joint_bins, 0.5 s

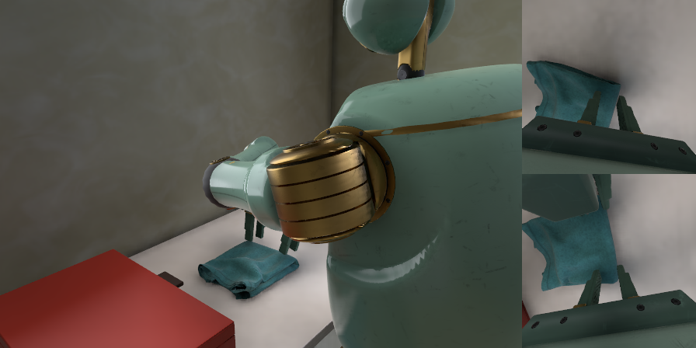R joints 83 38 -97 129 82 -90 122, 396 -89 832, 21 17 -96, 0 -98 -18, 29. L joints 83 -16 -85 49 106 -117 -75, 508 -87 830, 0 17 -98, 0 -98 -17, 30. Torso joints 271. Base. Camera -160 602 1312, 65 -70 -32, -74 -67 -3

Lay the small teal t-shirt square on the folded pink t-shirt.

124 127 127 125 122 130 127 68 125 127 127 125 123 132 125 69 128 128 128 128
